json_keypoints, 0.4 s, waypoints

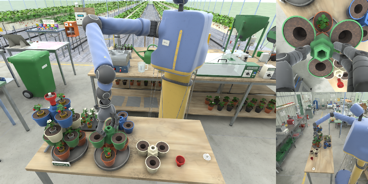R 874 -46 240, 0 -1 -100, -100 0 0, 56, tips 0 -40 176, 15 38 178, -15 38 178. Base. Camera 1279 432 895, -70 -47 -54, -56 83 1
{"arm": {"points": [873.9, -45.7, 359.6, 911.9, -46.4, 239.7, 836.0, -46.4, 239.6], "thumb": [0.0, -40.0, 176.2], "index": [15.2, 38.4, 177.9], "middle": [-15.2, 38.4, 177.9]}, "base": [0.0, 0.0, 0.000]}

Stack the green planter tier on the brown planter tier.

{"arm": {"points": [873.7, -45.6, 331.8, 904.9, -46.1, 211.9, 843.5, -46.1, 211.6], "thumb": [0.0, -16.9, 170.2], "index": [15.2, 18.9, 173.2], "middle": [-15.2, 18.9, 173.2]}}
